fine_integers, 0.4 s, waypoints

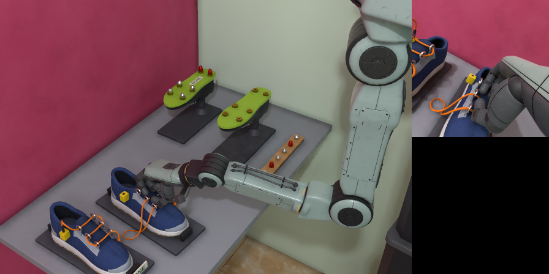R 568 189 896, 32 15 -94, 94 2 33, 3, tips 22 40 129, 24 72 130, 8 53 90, -14 48 80. Base. Camera -249 897 1928, 52 -60 -61, -76 -65 -1
56769,18855,89623,20488,21460,5059,288,2192,4050,12867,2411,7238,13032,831,5258,8957,-1365,4828,7995,0,0,0

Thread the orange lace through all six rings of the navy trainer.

56648,18848,89625,20492,21442,5076,0,2192,4550,12867,2411,6738,13032,829,5264,8975,-1330,4789,7916,-38,0,0
